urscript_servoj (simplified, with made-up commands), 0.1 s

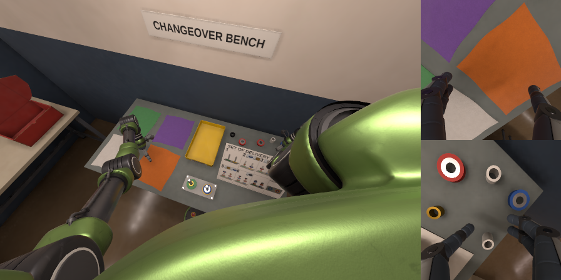R joints 68 21 62 15 -114 21, 287 -644 91, 6 -11 -99, 4 -99 11, 57, tips 0 -38 145, 12 36 147, -12 36 147. L joints 0 39 37 0 -116 0, 599 220 124, 0 0 -100, -100 0 0, 126, tips 0 75 145, 12 -74 147, -12 -74 147. Torso joints 845. Base. Head -22 62. Camera 94 -26 981, 43 -17 -88, -37 -93 0
right: servoj([1.1792, 0.3678, 1.0838, 0.2541, -1.9832, 0.3611])
right: rq_move(140)
right: set_thumb([0.000, -0.038, 0.145])
right: set_index([0.012, 0.036, 0.147])
right: set_middle([-0.012, 0.036, 0.147])
left: servoj([0.0003, 0.6807, 0.6402, 0.0002, -2.0189, -0.0006])
left: rq_move(0)
left: set_thumb([0.000, 0.075, 0.145])
left: set_index([0.012, -0.074, 0.147])
left: set_middle([-0.012, -0.074, 0.147])
set_torso([0.845])
set_base([0.000, 0.000, 0.0000])
set_head([-0.3825, 1.0830])

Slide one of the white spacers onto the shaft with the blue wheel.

right: servoj([1.2620, 0.3636, 1.0449, 0.1187, -1.9907, 0.1704])
set_base([0.000, 0.000, 0.0002])
